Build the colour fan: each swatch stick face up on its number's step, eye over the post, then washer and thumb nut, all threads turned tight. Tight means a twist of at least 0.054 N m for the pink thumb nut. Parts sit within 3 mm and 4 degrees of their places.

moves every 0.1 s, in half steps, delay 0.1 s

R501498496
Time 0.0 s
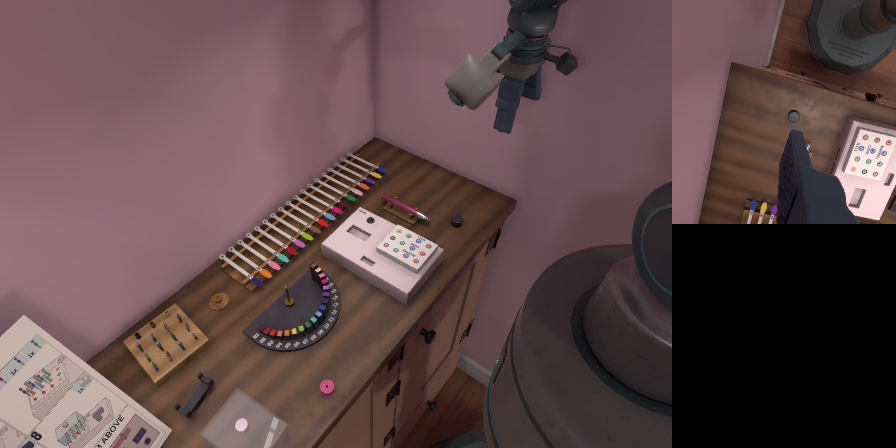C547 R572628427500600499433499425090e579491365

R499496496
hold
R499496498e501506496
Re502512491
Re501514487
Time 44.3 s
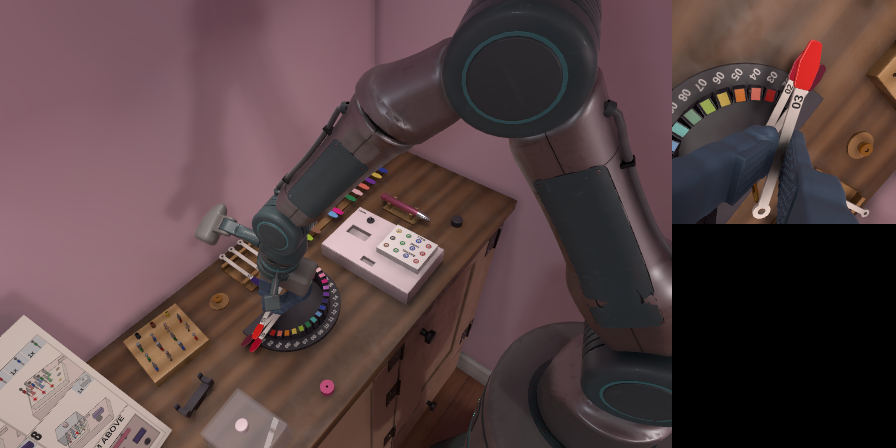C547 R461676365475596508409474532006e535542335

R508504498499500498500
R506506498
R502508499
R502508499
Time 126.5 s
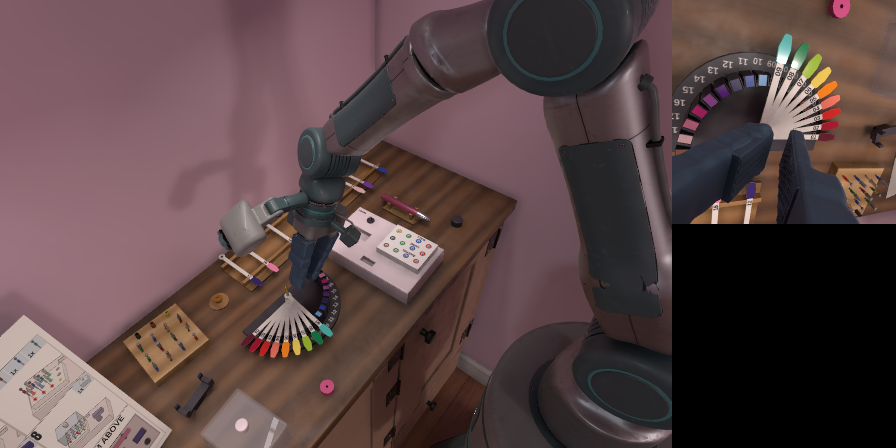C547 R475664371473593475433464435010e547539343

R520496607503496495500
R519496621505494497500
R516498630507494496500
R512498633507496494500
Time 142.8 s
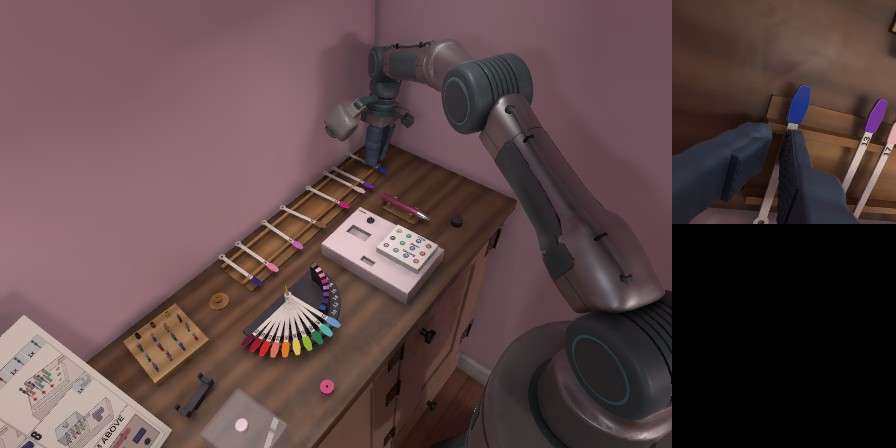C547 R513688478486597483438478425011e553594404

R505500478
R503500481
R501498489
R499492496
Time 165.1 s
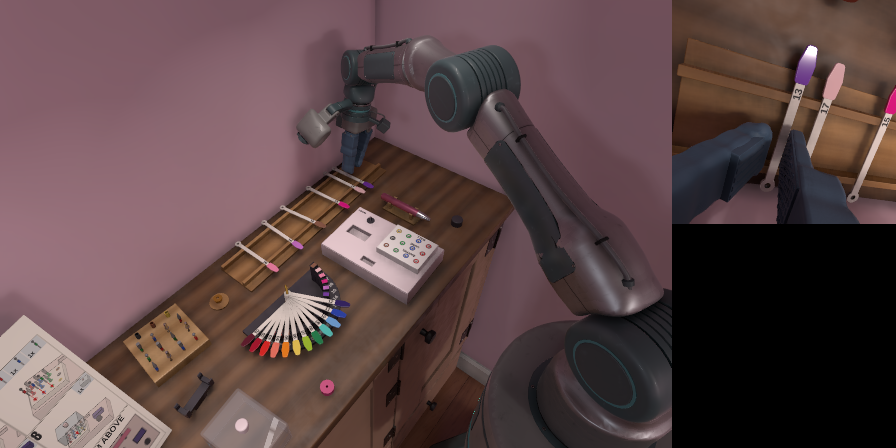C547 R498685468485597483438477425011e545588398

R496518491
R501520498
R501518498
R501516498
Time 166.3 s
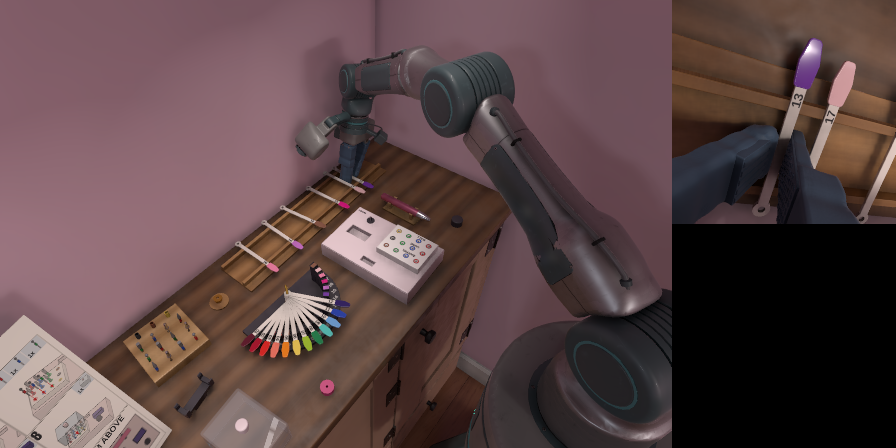C547 R497691467485597483438477425007e544591399

hold
R501490496
R501474496
R499442490
R500416477500496500500
R501400456500492500500
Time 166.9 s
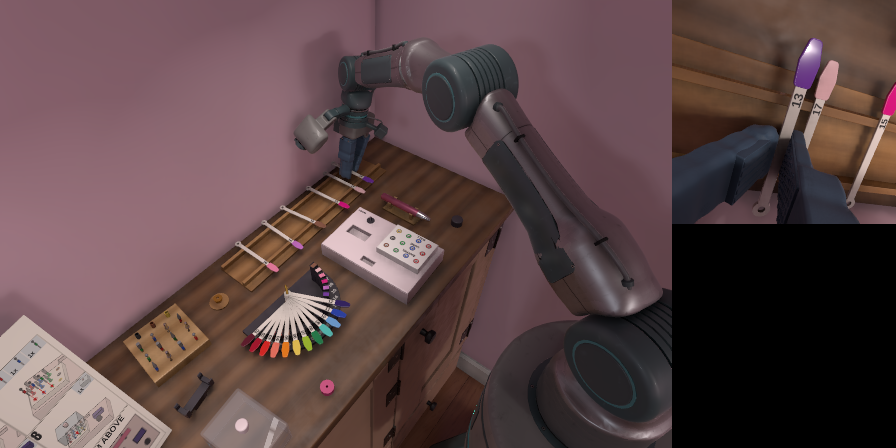C547 R496684466485597483438477425007e544588398

R500400436499490498500
R498416412499486498500
R495438394498482499500
R491464378498478501500
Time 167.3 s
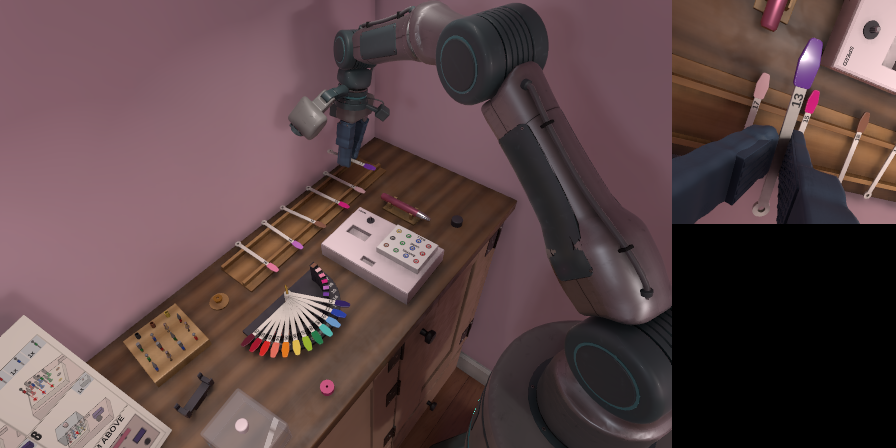C547 R496666452487598482445478419007e546570387

R486484369498476501500
R483494364498476499500
R481498364496476499500
R476498368496476499500
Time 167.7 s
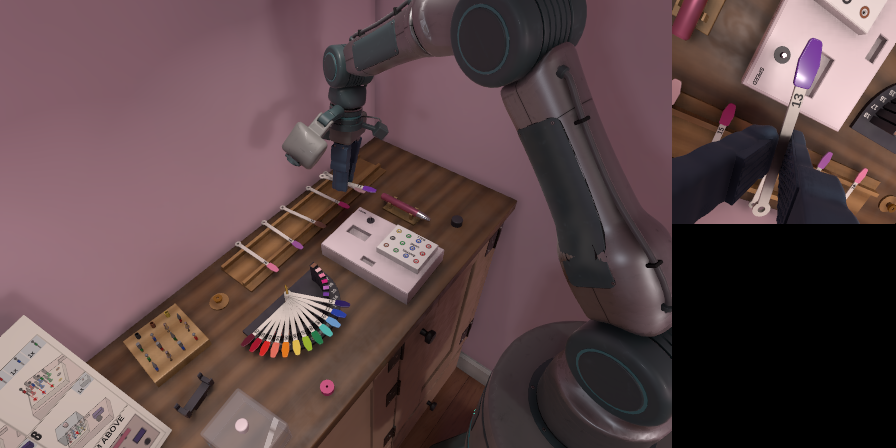C547 R494663426491597480459478412007e547554372

R474498368496476501500
R469498367496476501500
R466498368496476501500
R463500375496476501500
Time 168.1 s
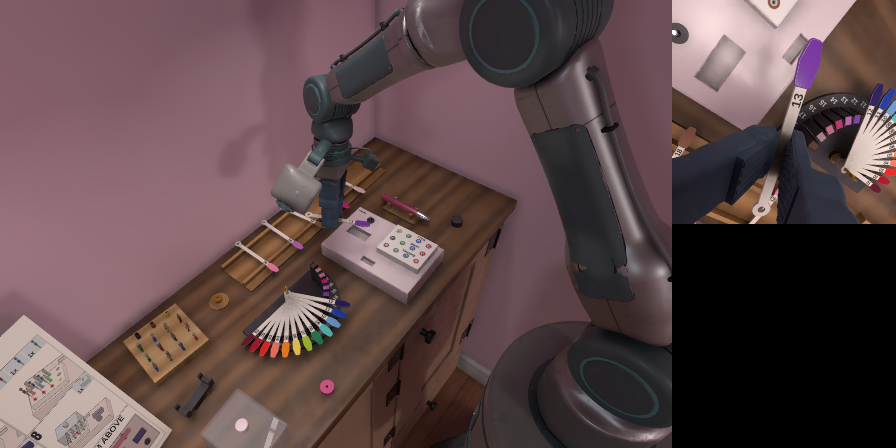C547 R488663399494597477475476406007e545546358

R464504385496478501500
R467516405496482501500
R472530425496486501500
R481544449496492501500
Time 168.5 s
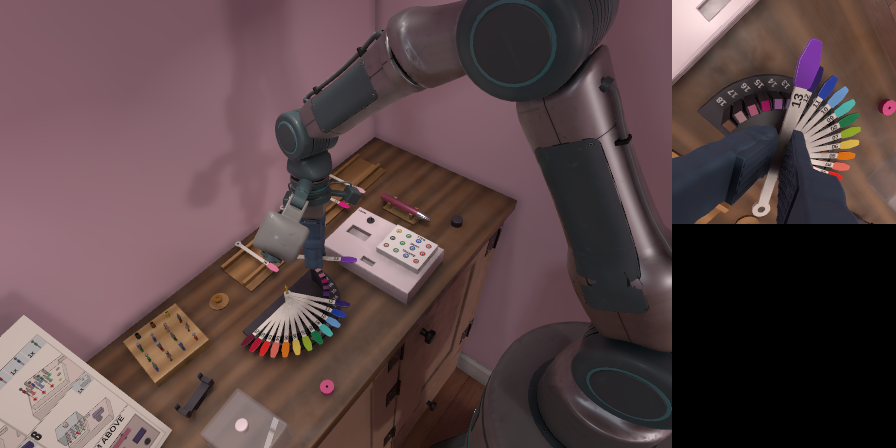C547 R481666377497597475489475404007e542543348

R489546468496496501500
R496536485
R501522496
R502510499
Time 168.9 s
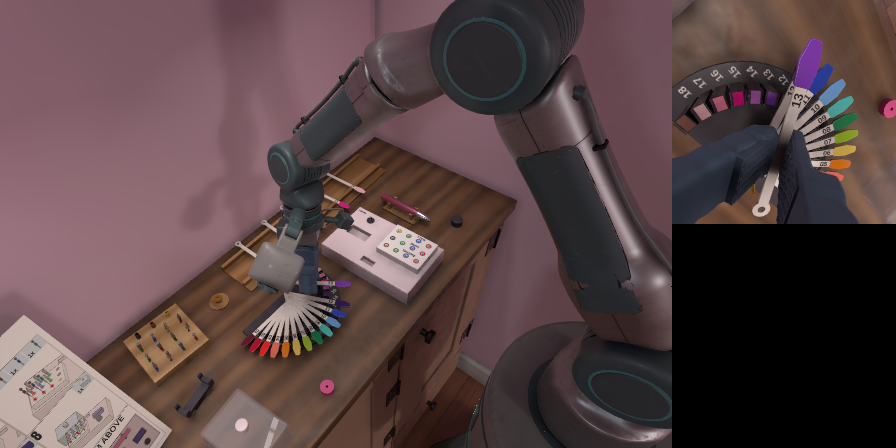C547 R478674371498596473492473404007e536546348

hold
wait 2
R502500501
R503502503
R502506506498498501500
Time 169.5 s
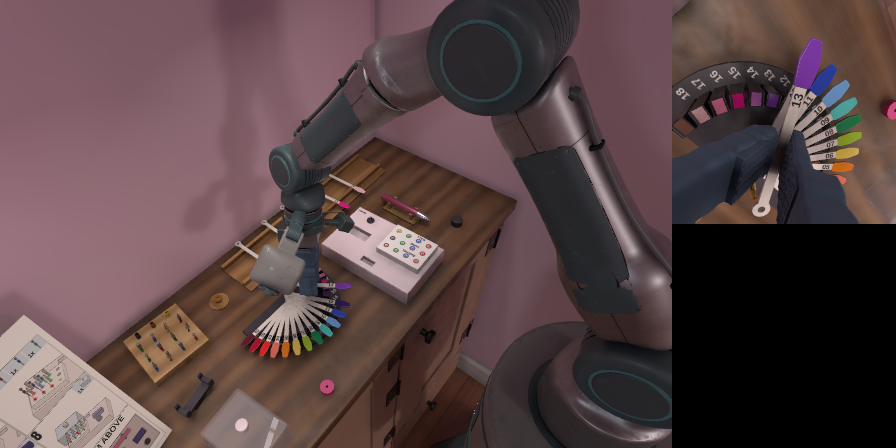C547 R479675371498596473492473404007e536547349

R502508506
R502510501
R504508499
R503508497
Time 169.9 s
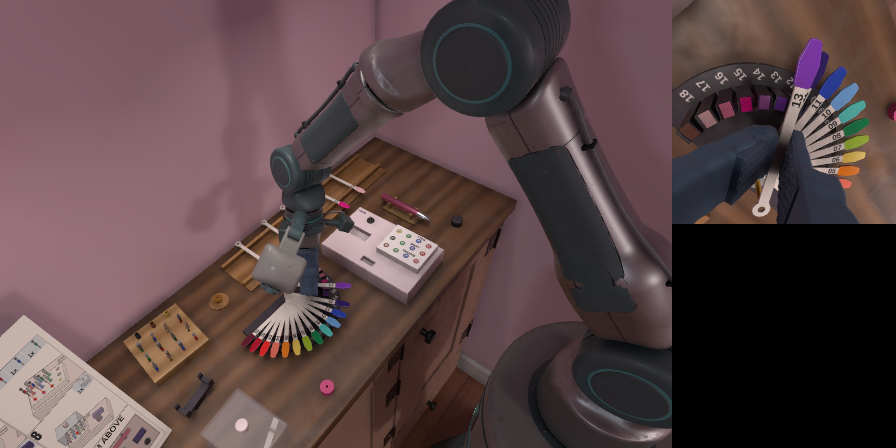C547 R479677373498596472493472404007e535548350

R502506499
R502504499
R502502499
R501502498
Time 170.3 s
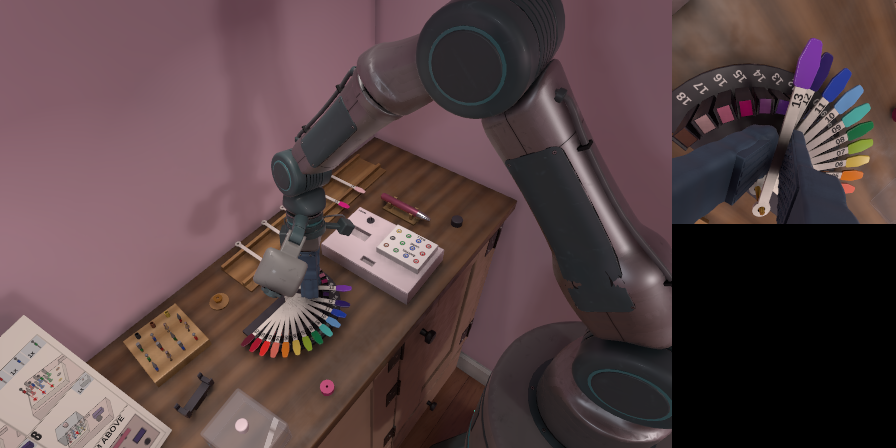C547 R479679373498596472493472404007e534549351

hold
R502500499
hold
hold
R502500499498500501500
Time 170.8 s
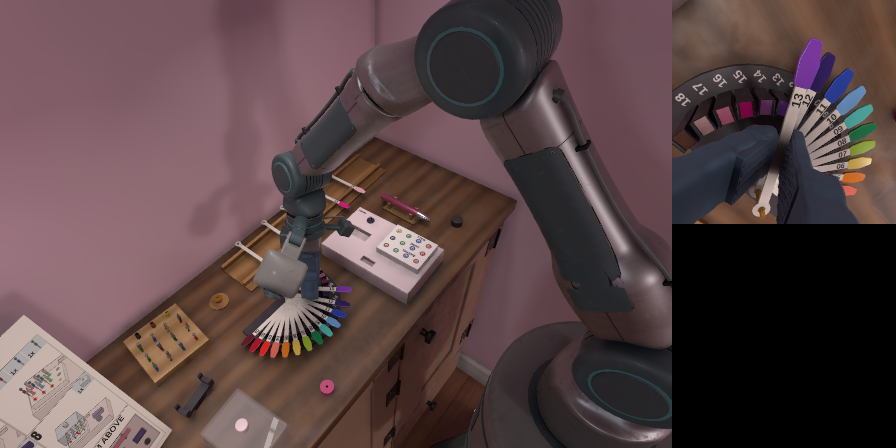C547 R479680372498596472493472404007e534549351

R501502498494500502500
R501502498488500501500
R501502498484500502500
R502500499488500501500
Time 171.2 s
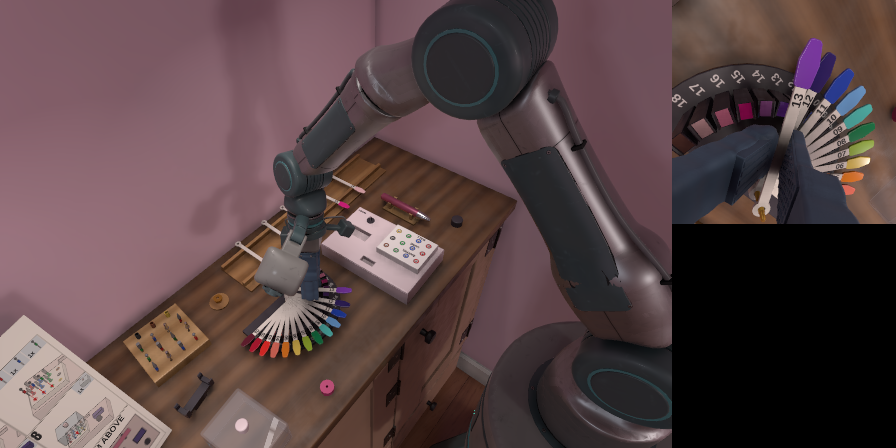C547 R479681372497595468493468406007e533550353

R502500499494500502504
hold
hold
hold
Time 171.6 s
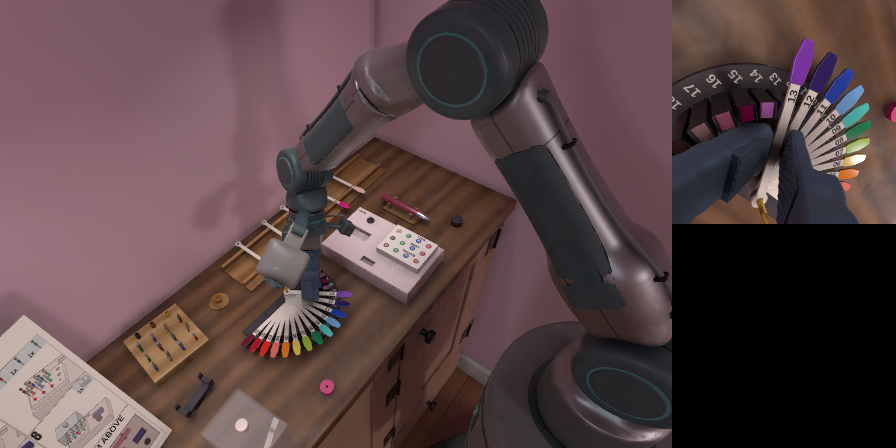C547 R479681372497593462493462408011e532552355

hold
hold
R501484498
R502468499
R502444501502502499500
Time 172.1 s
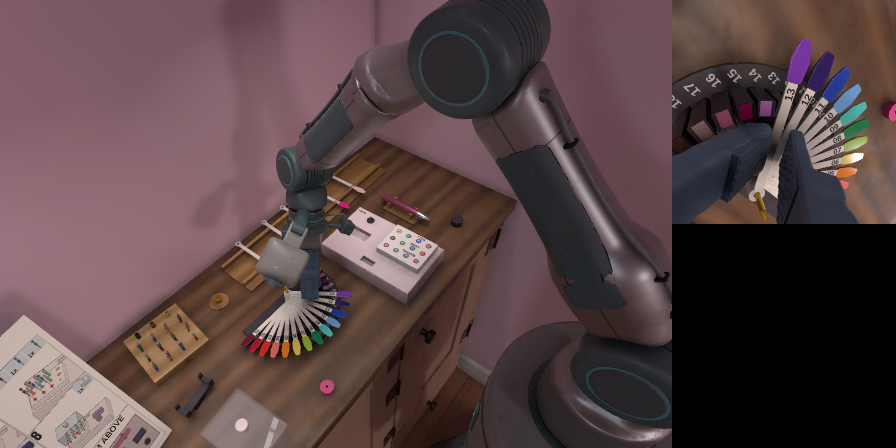C547 R478679372497593462493462408011e533552355

R500430508501504498500
R496436526503508497500
R490456548503516497500
R483478571505524497500
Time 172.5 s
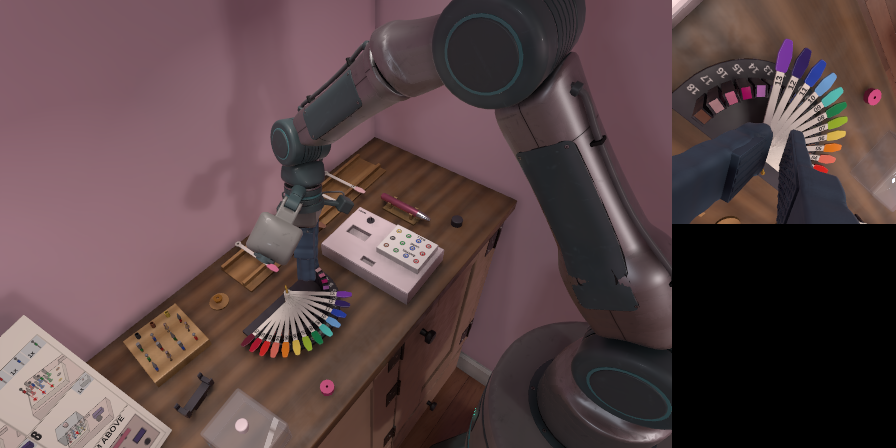C547 R478667376496593464488464407011e538547352

R476492591507530496500
R466500608511538495500
R459502618511544495500
R452510616512544497500
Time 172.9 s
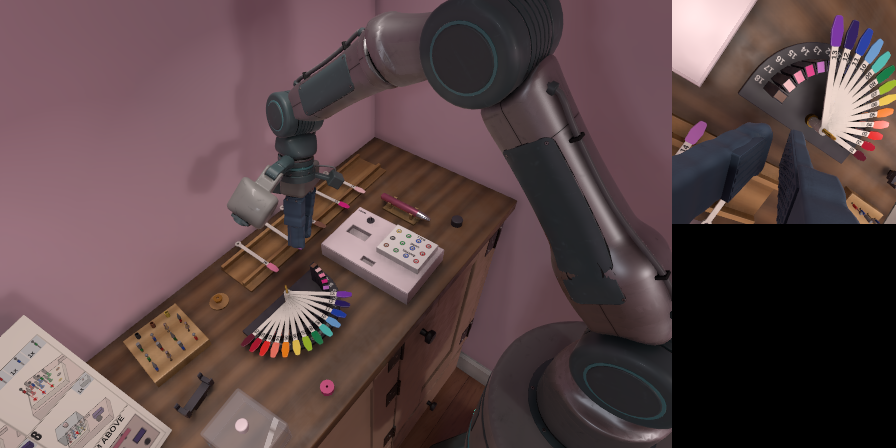C547 R472666396492595471465470411011e536551358

R450524608512540499500
R453542591510534499500
R461556570509528502500
R471560547507520502500
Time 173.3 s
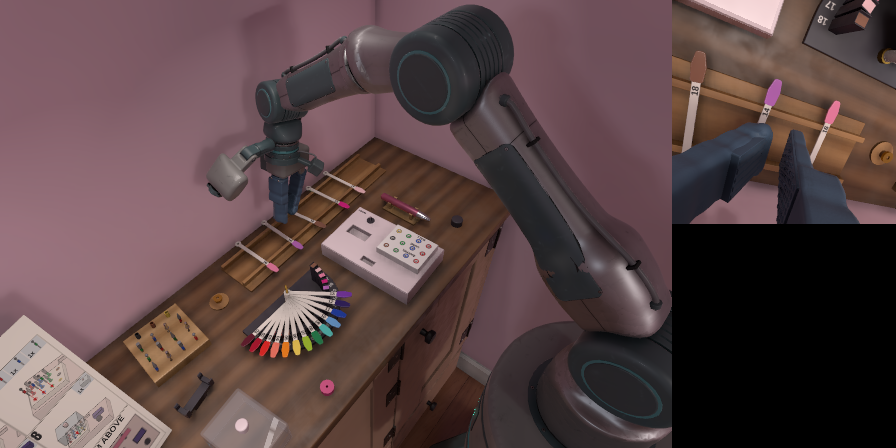C547 R462672417488597480442476422011e530563369

R482554527505512503500
R493540512502506501500
R497524503
R499510498
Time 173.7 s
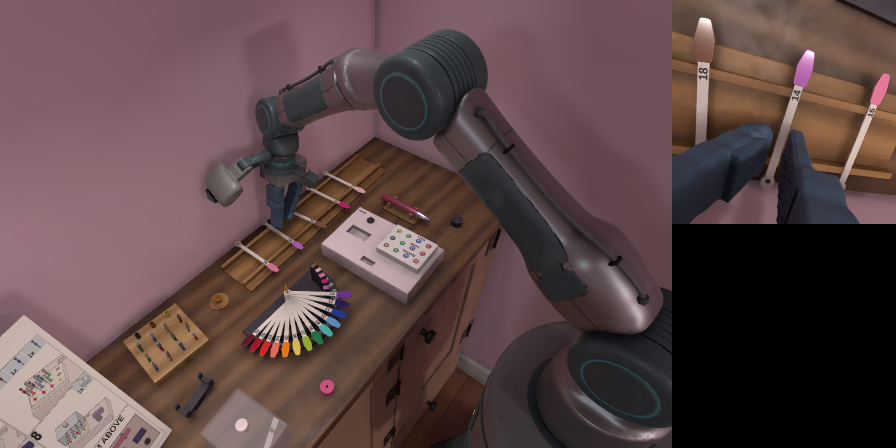C547 R458683423486597483436477427011e526572374

hold
hold
hold
R492506492
R483514484
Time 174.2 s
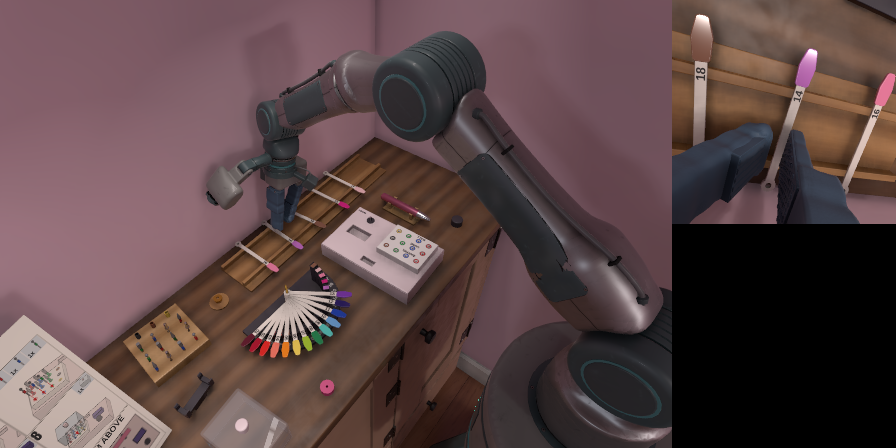C547 R458684422485597483436478426011e525572374

R486520485
R496520493
R502518499
R502518499
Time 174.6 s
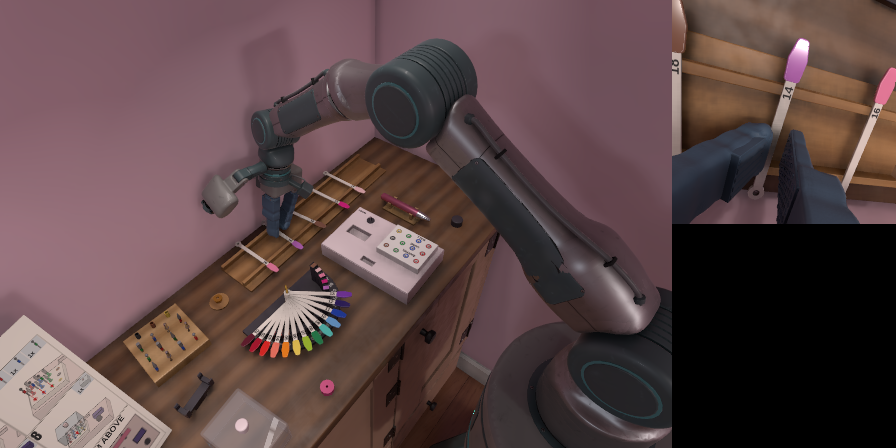C547 R455688420486597483436478426011e523575374

R502516499
R503514497
R501508498
R501504498500502500496
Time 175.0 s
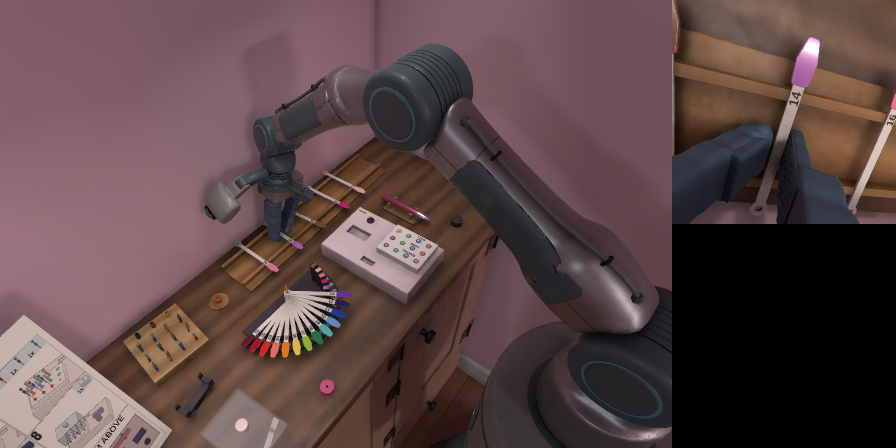C547 R455691420485597483436478426011e522576375

hold
hold
hold
hold
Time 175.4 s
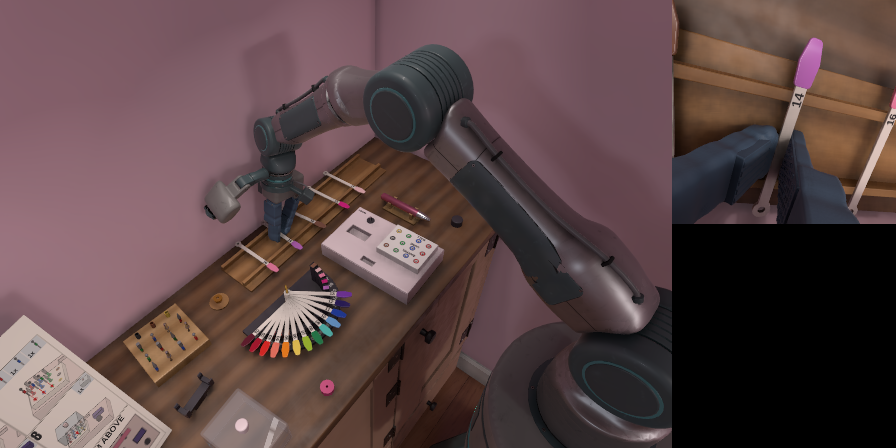C547 R455691420485597483436477427007e522577375

hold
R501492498
R503476497
R506446492501496502500
R512420484500492500500
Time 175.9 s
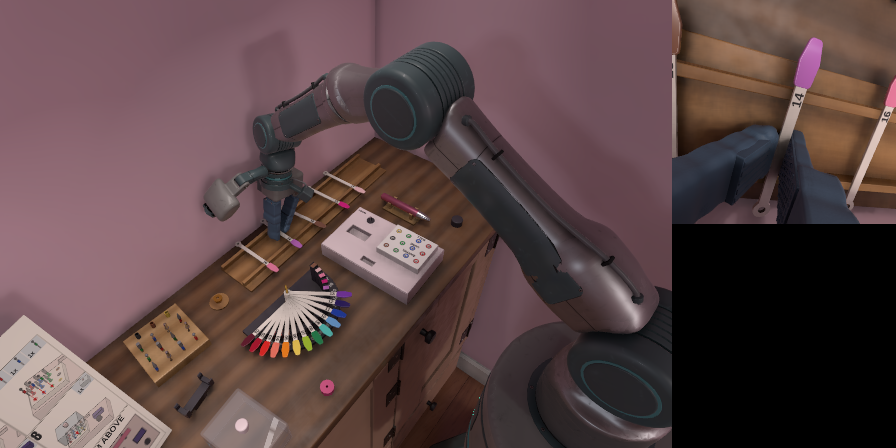C547 R456689420485597483436477427007e523576375

R521406470500484500500
R533408452499476498500
R545426434498466499500
R552448416498456499500
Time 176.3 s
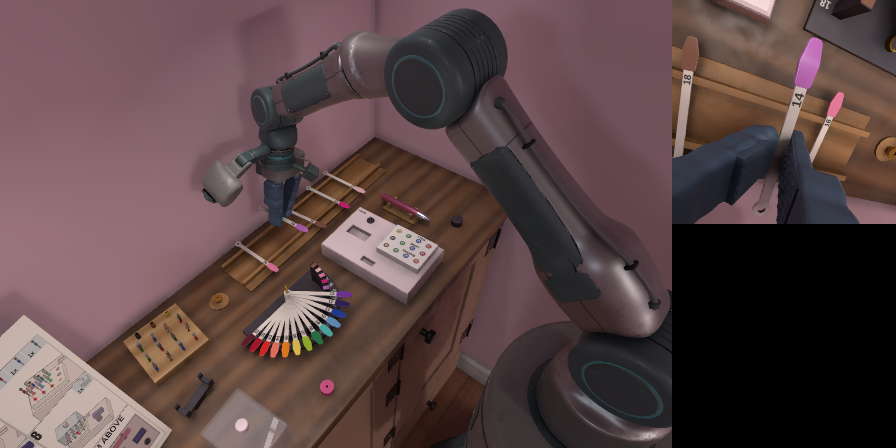C547 R461671413487597481446478419007e528564368

R557474400496448499500
R557488388493444498500
R554498389491444498500
R545500395490448501500
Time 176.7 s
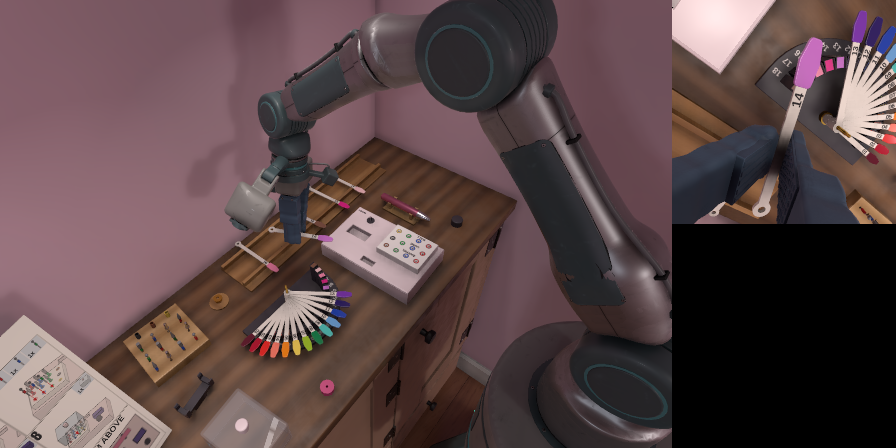C547 R472666393495597475479475406007e535552358

R533508413490458501500
R525520429492468500500
R516532450494478500500
R511538470496486501500
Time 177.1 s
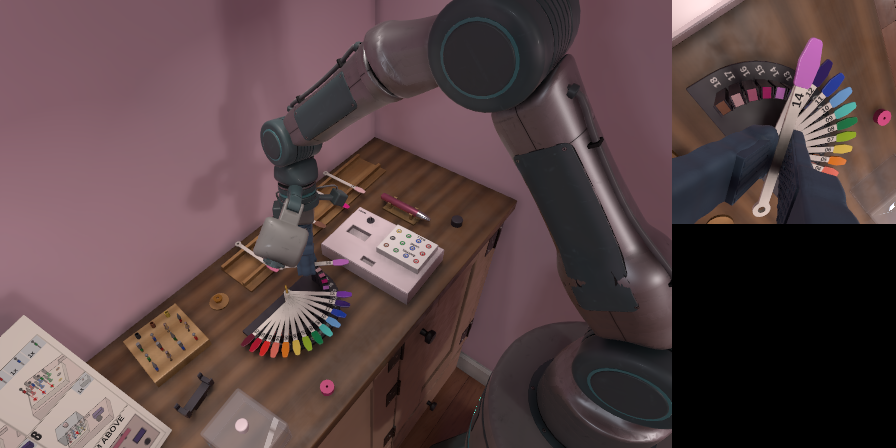C547 R478669376502595470506470405007e536547351

R507532486
R503520495
R501508498500500500500
hold
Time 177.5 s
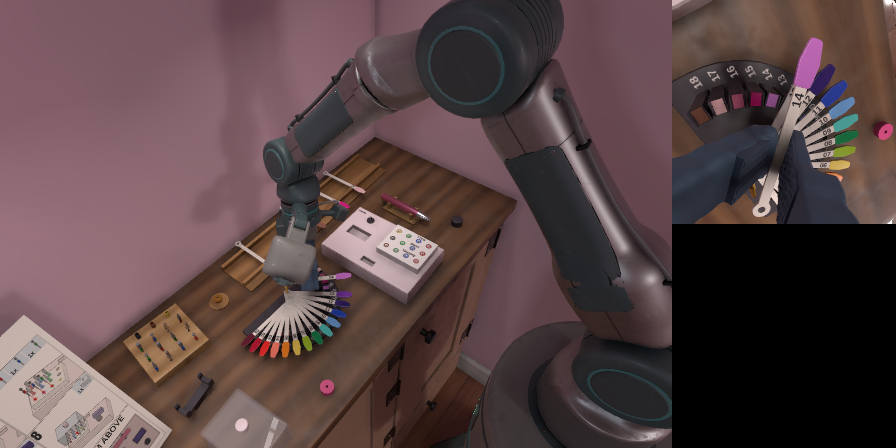C547 R479675374503595469510469406007e534549351

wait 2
R502500501
R501504504
R502506506
R501508504
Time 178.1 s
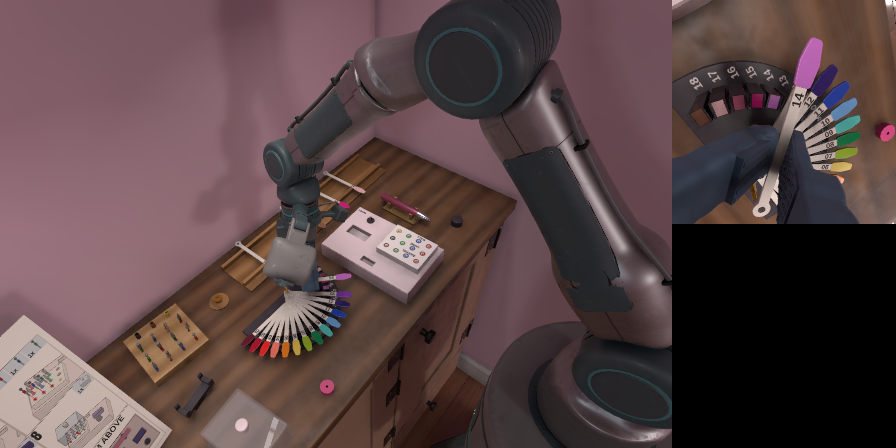C547 R479676374503595469510469406007e533550352

R502508501
R502508499
R502508499
R501506498
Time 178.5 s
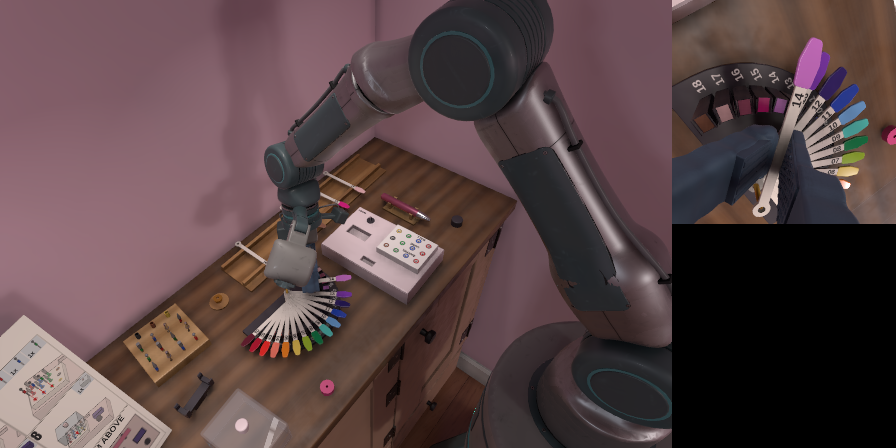C547 R479678375503595469510469406007e532551353

R501504498
R502504499
R502504499
hold
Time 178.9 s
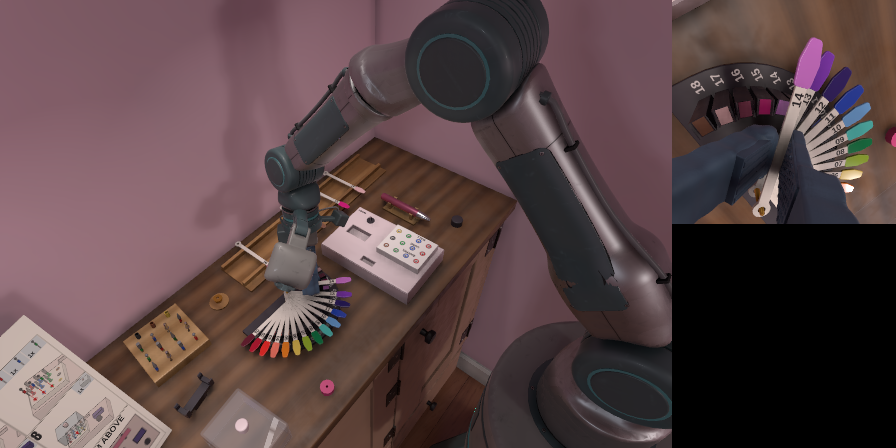C547 R479679374503595469510469406007e532551353

hold
hold
hold
R502500499496500499500
R501500498491500498500
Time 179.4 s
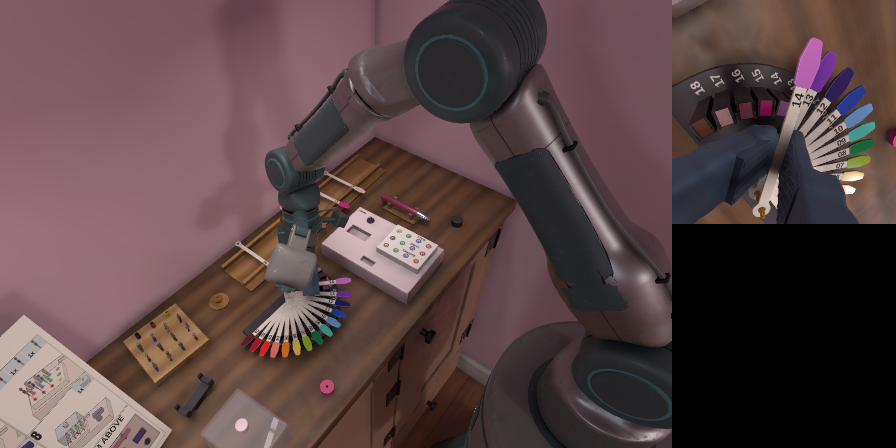C547 R479680374503595469510469406007e532552354

R501500498487500499500
R502498499
R504498499498500501504
R504498499500500500500
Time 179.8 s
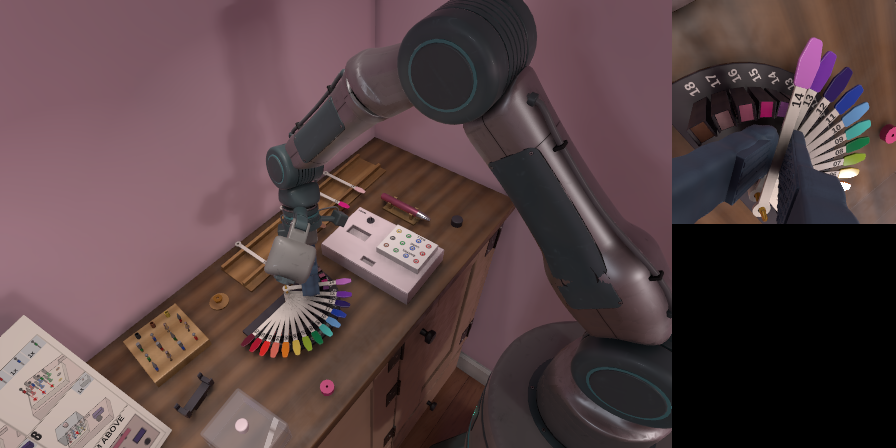C547 R479680374504593463510462408007e530554356

hold
hold
hold
hold
R501486498
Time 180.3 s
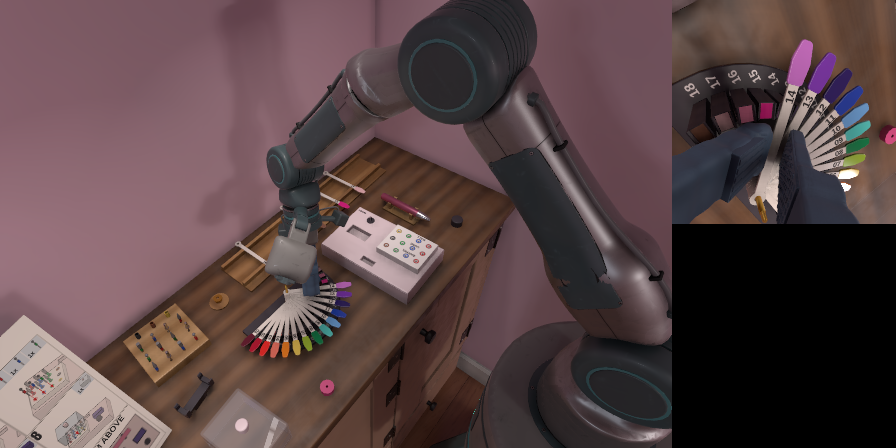C547 R479680374504593463510462408011e531554356

R502470499
R503444503500502500500
R504426509502504499500
R509428525502508499500
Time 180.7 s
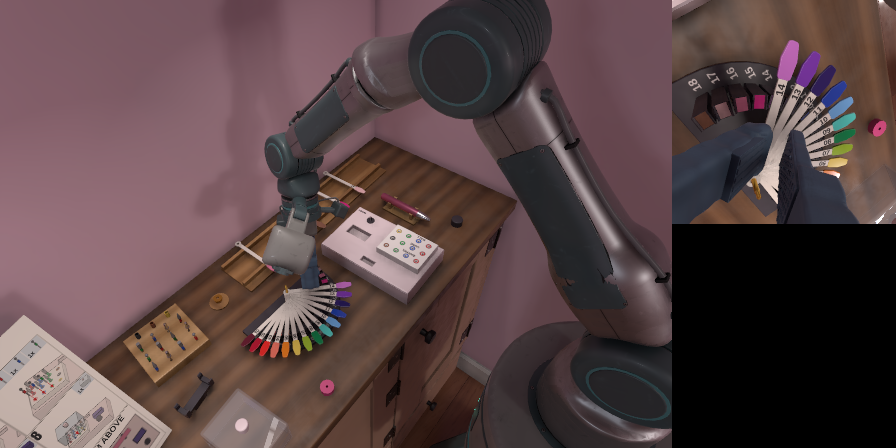C547 R479673375504593463509462408011e533551355

R512442544504512499500
R516468570505518497500
R517486589507524496500
R520498607507530496500
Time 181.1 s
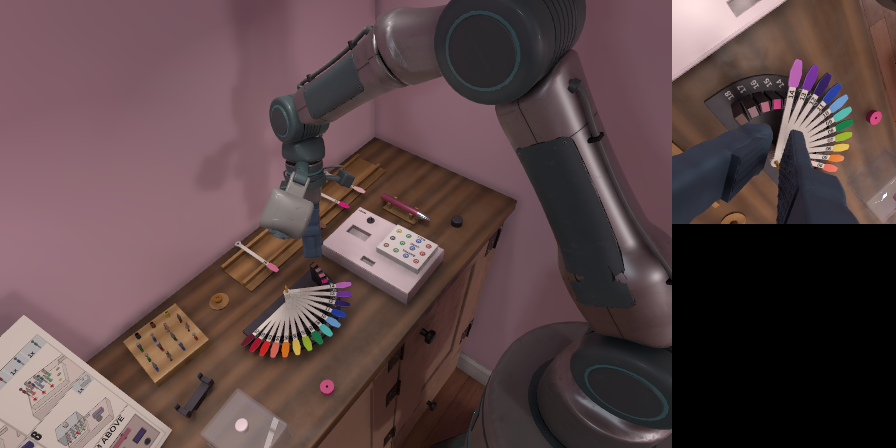C547 R481663386501594466499466406011e539548354

R519498619508532498500
R516498626510534497500
R511498627510536497500
R505502629510536499500
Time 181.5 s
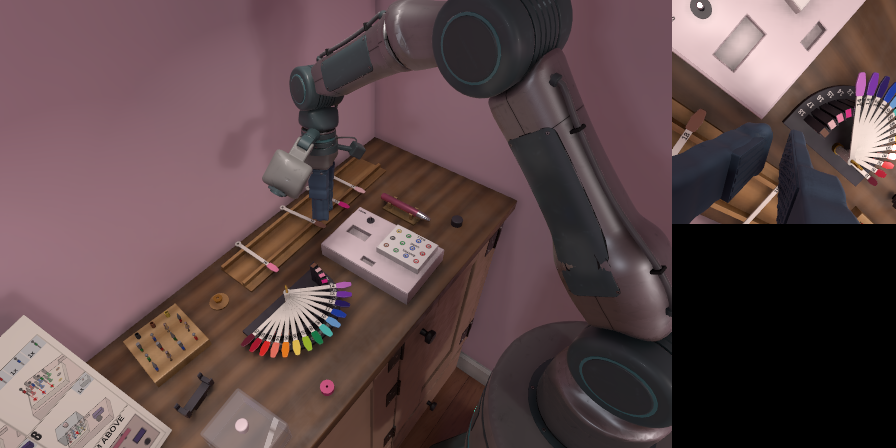C547 R484663411496596471476471408011e540553365

R502510628510536499500
R498522620508534500500
R494536611506532500500
R491554591507526502500
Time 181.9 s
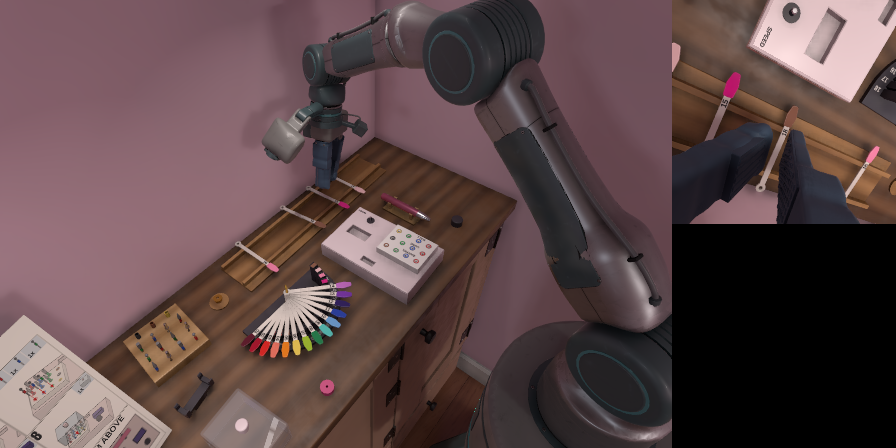C547 R484666437490597477453475415011e540563378

R492566572507520502500
R492564548506514500500
R495554528504508501500
R496536509
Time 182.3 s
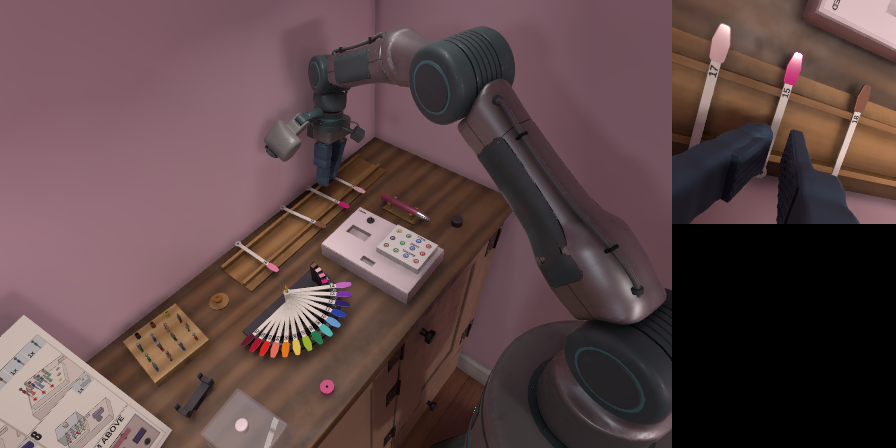C547 R483679451487597481442477422011e538577388

R498522501
R499508496
hold
hold
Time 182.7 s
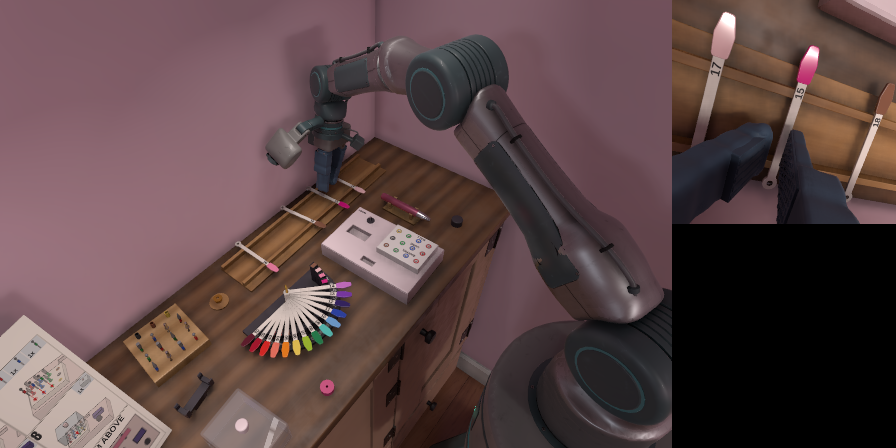C547 R483684452487597482442477422011e537581390

hold
hold
hold
R498496494
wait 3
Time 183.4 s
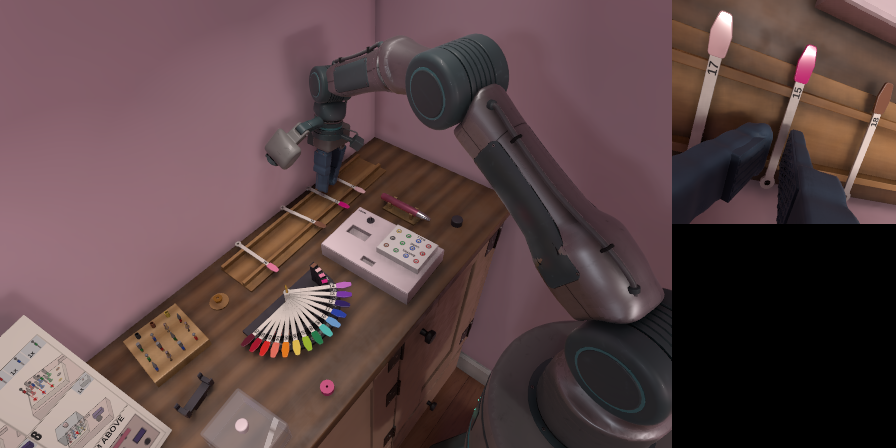C547 R482684452487597482442478422011e537580389

R495506489500502500500
R489516480
R489520482
R496520491
R501518498
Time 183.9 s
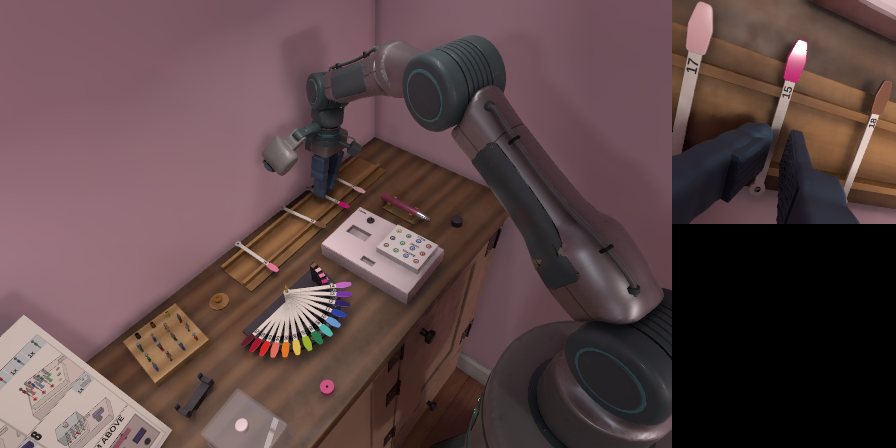C547 R481687449487597482441478422011e536581389

R501518498
R501516498
R501514498
R501506498
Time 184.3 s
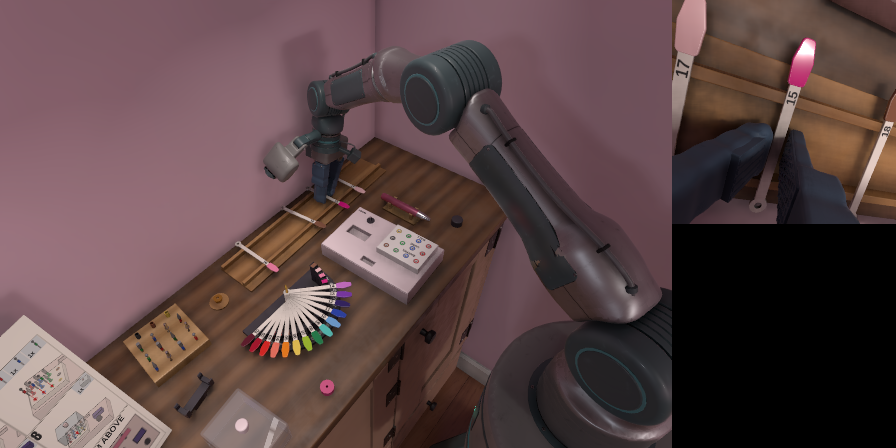C547 R481691449487597482441477422011e535583390

hold
R499504498500500500496
hold
hold
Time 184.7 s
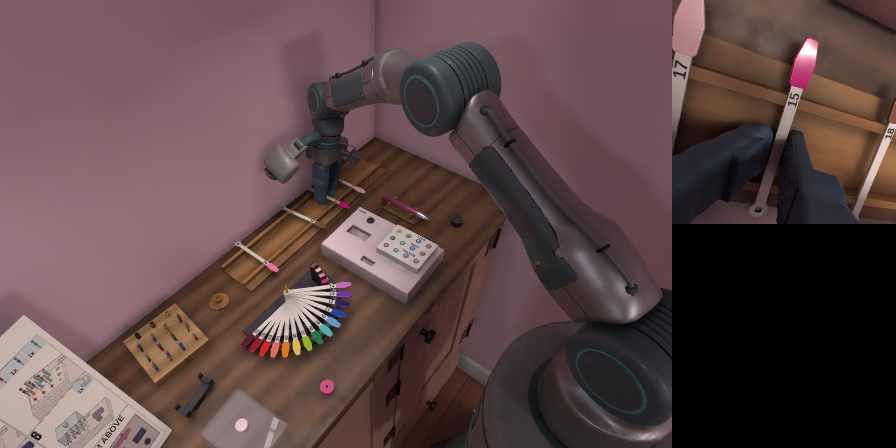C547 R481691449486597482441477422011e535583390

hold
hold
hold
R501490498
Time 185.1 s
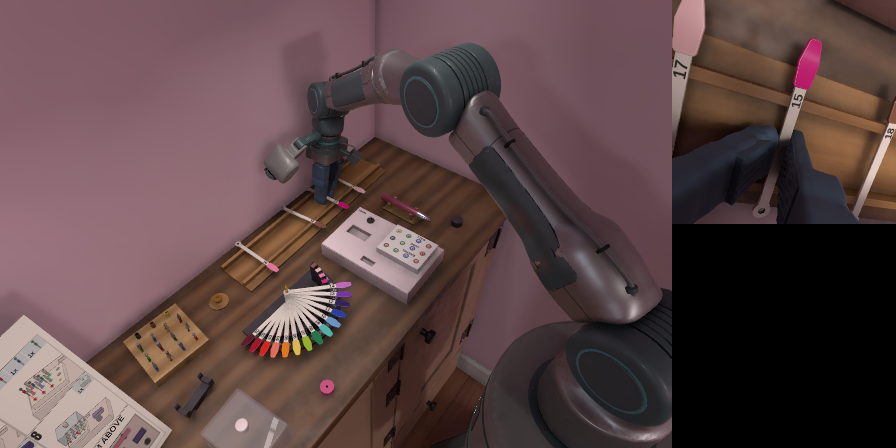C547 R481691449487597482441477422007e535584390

R501472496
R503438487502496499500
R504412476502492499500
R507398455500484500500
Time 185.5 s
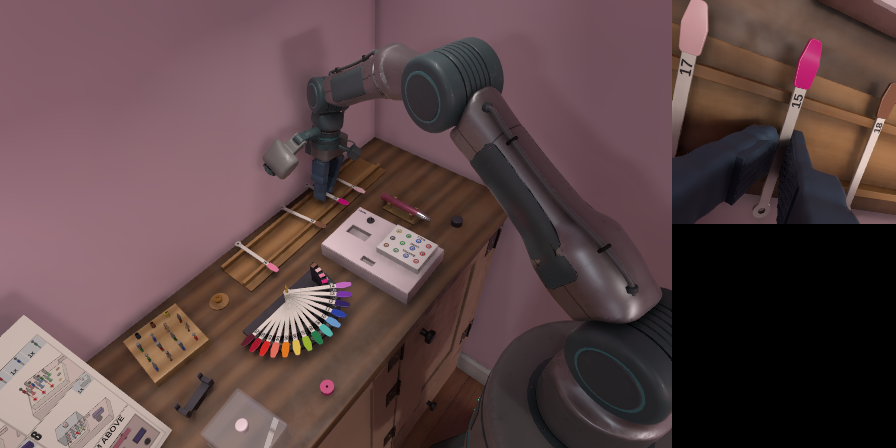C547 R481686449487597482442478422007e536580388

R509402433498478499500
R511418406498468499500
R509442386497460497500
R507468370495454497500
